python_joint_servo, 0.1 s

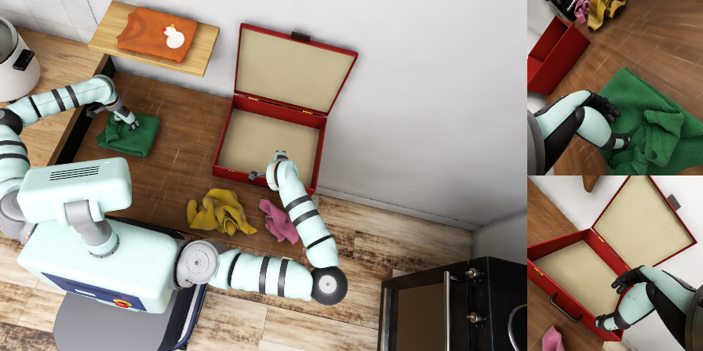R joints 118 115 -101 132 -118 70 -153, 426 -354 1043, -1 0 -100, 100 0 -1, 52, tips 12 7 105, 18 72 105, 3 72 105. L joints 75 61 -69 88 123 -81 -28, 525 223 854, 0 31 -95, 0 95 31, 31, tips 12 -18 104, 18 -61 105, 3 -61 105. Torso joints 211. Base. Camera -40 -299 2036, 40 -2 -92, 23 -97 12
right.servo_j([2.063, 2.001, -1.759, 2.312, -2.061, 1.227, -2.669])
right.gripper.move(0.052)
right.move_thumb(0.012, 0.007, 0.105)
right.move_index(0.018, 0.072, 0.105)
right.move_middle(0.003, 0.072, 0.105)
left.servo_j([1.300, 1.062, -1.205, 1.538, 2.140, -1.418, -0.484])
left.gripper.move(0.031)
left.move_thumb(0.012, -0.018, 0.104)
left.move_index(0.018, -0.061, 0.105)
left.move_middle(0.003, -0.061, 0.105)
torso.move(0.211)
base.move(0.000, 0.000, 0.000)

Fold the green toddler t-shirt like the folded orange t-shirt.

right.gripper.move(0.053)
right.move_thumb(0.013, 0.007, 0.105)
left.servo_j([1.301, 1.065, -1.204, 1.537, 2.153, -1.407, -0.497])
left.gripper.move(0.036)
left.move_thumb(0.013, -0.015, 0.104)
left.move_index(0.018, -0.064, 0.105)
left.move_middle(0.003, -0.064, 0.105)
